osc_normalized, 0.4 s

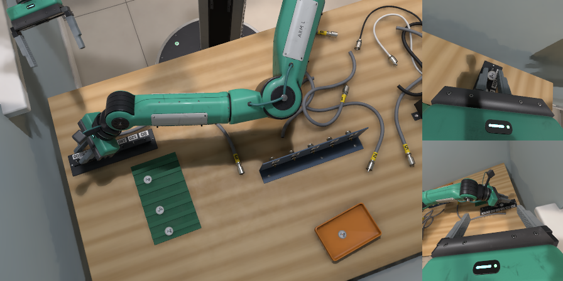R 470 -291 247, 70 50 -50, 51 -85 -14, 110. L 655 -233 59, 44 -56 -70, -73 -67 7, 21. Camera 842 155 1037, -29 -6 -96, -21 98 0

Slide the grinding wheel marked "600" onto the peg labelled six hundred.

[0.000, 0.000, 0.000, 0.000, 0.000, 0.000, -1.00, 0.000, -0.024, -0.025, -0.004, 0.005, -0.014, 0.69]
